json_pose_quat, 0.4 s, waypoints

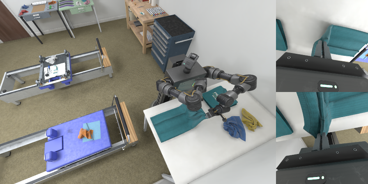R 240 27 1044, -11 4 -99, 4 -100 -5, 4. L 466 39 1043, -9 -4 -100, 5 -100 4, 4. Base. Camera 636 -679 2081, -52 16 -84, 32 95 -2
{"right": {"position": [0.240, 0.027, 1.044], "rotation": [0.021, -0.998, -0.023, 0.056], "gripper": 0.004}, "left": {"position": [0.466, 0.039, 1.043], "rotation": [0.020, 0.999, 0.022, -0.045], "gripper": 0.004}, "base": [0.000, 0.000, 0.000]}

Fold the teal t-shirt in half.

{"right": {"position": [0.242, -0.025, 1.066], "rotation": [0.044, -0.997, -0.024, 0.053], "gripper": 0.003}, "left": {"position": [0.467, -0.013, 1.066], "rotation": [0.002, 1.000, 0.023, -0.006]}, "base": [0.000, 0.000, -0.001]}
